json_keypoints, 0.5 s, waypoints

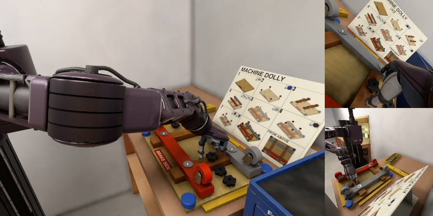R 574 -251 70, 0 0 -100, 100 0 0, 42, tips 13 2 105, 13 77 106, 5 37 63, -9 33 56, -18 33 50. Base. Camera 288 -640 435, 30 86 -41, 93 -36 -7
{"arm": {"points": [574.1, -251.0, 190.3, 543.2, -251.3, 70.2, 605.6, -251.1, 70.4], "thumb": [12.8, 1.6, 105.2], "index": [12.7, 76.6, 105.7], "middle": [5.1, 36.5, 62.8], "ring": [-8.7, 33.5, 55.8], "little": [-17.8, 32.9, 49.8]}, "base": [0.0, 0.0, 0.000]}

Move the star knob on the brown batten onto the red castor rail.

{"arm": {"points": [574.5, -250.9, 177.8, 549.8, -251.1, 57.7, 600.2, -250.9, 57.9], "thumb": [12.7, 10.3, 105.0], "index": [12.7, 64.8, 105.6], "middle": [5.1, 36.5, 61.8], "ring": [-8.7, 33.6, 55.4], "little": [-17.3, 32.8, 49.6]}, "base": [-0.1, 0.0, 0.000]}
